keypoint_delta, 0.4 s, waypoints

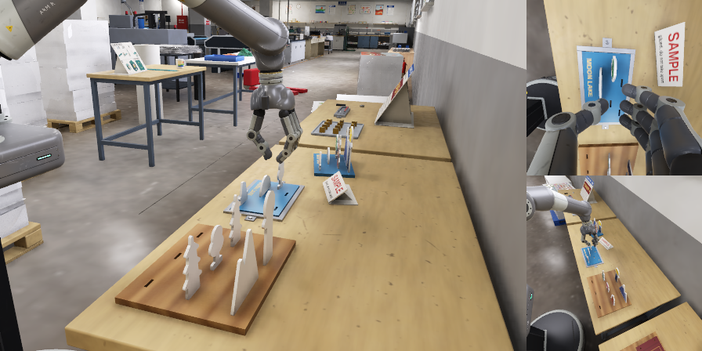R 38 310 1080, 8 100 -2, 95 -9 -30, 18, tips 0 -22 175, 30 21 178, 0 20 178, -30 21 178. Camera 439, 1 33 94, 100 -2 0

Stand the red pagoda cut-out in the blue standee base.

R456487361494500500502500497t500499500i500500500m500501500r500500500
